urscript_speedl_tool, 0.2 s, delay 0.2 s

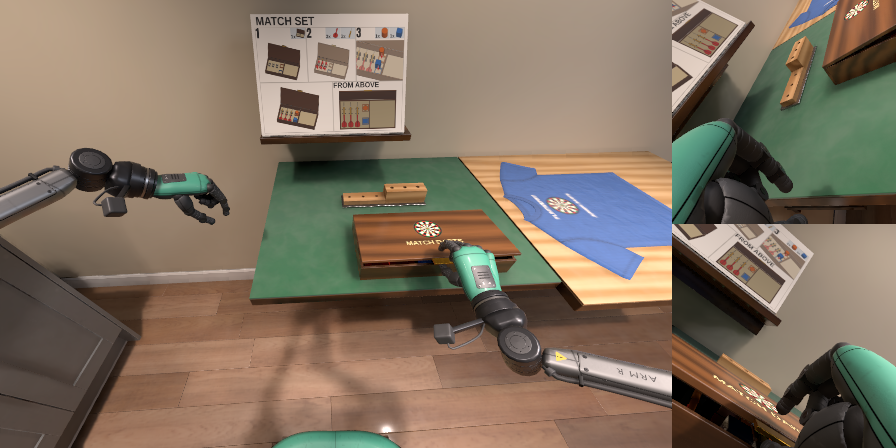R 240 432 339, -5 66 75, -4 -75 66, 12, tips 15 28 124, 15 67 125, 6 43 74, -10 40 66, -21 40 59. L -277 380 422, 22 97 13, -81 26 -52, 10, tips 15 -29 124, 15 -65 126, 7 -43 74, -10 -40 66, -21 -39 60. Base. Head 0 39. Camera 511, 0 69 72, 100 0 0

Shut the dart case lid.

speedl(in_tool([-0.001, -0.012, 0.011, 0.00, 0.00, 0.00]), a=5) # right
rq_move(226) # right
set_thumb([0.000, 0.000, 0.000]) # right
set_index([0.000, 0.000, 0.000]) # right
set_middle([0.000, 0.000, 0.000]) # right
set_ring([0.000, 0.000, 0.000]) # right
set_little([0.000, 0.000, 0.000]) # right
speedl(in_tool([0.000, 0.000, 0.000, 0.00, 0.00, 0.00]), a=5) # left
rq_move(228) # left
set_thumb([0.000, 0.000, 0.000]) # left
set_index([0.000, 0.000, 0.000]) # left
set_middle([0.000, 0.000, 0.000]) # left
set_ring([0.000, 0.000, 0.000]) # left
set_little([0.000, 0.000, 0.000]) # left
set_base([0.000, 0.000, 0.00])
set_head([0.00, 0.00])
